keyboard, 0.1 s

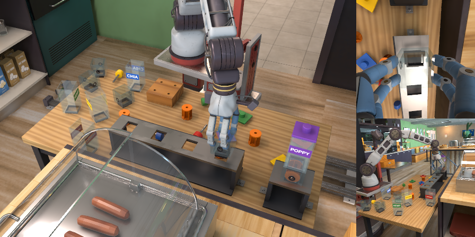R 118 691 725, 4 99 -12, -41 -9 -91, 51, tips 18 -34 146, 18 33 146, -18 33 146, -18 -34 146. Base. Camera 865, -1 65 76, 100 1 0

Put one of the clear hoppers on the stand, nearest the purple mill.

> d1 f4 x15
